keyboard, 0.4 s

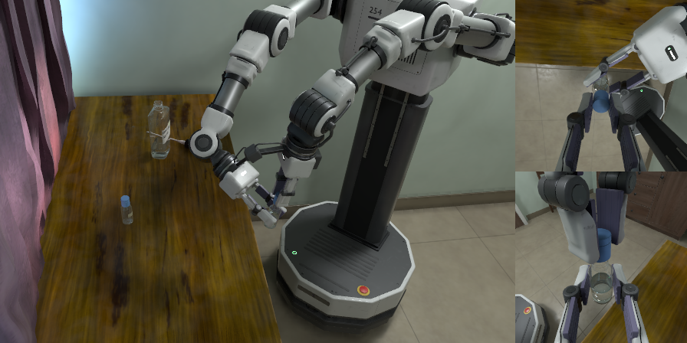R 91 700 748, 74 43 -52, -57 -1 -82, 27. L 99 637 743, -16 98 9, -22 -12 97, 22. Camera 906, 5 61 79, 100 -8 0

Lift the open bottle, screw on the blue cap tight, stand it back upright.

R> x5 L> a1 f10 x6
